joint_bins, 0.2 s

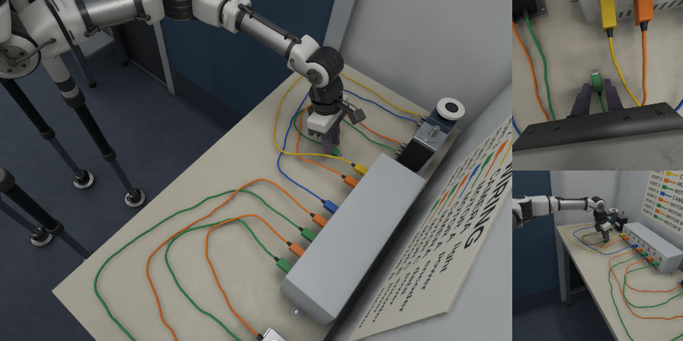R joints -57 91 95 72 -92 -66 -1, 897 204 29, 33 -8 -94, -24 -97 0, 26. Torso joints 631. Camera 871 -346 751, -14 48 -86, 93 37 5

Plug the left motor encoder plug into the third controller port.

130 128 131 125 126 130 130 0 126
